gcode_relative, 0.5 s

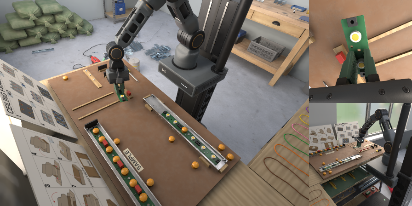R 515 -11 88, 6 20 -98, 97 -25 1, 16. Base. Camera 850 581 680, -50 -50 -71, -77 64 9

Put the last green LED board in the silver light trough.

G91 G1 X-90.5 Y99.8 Z-4.7 A0.1 B0.1 C10.7 S0.0
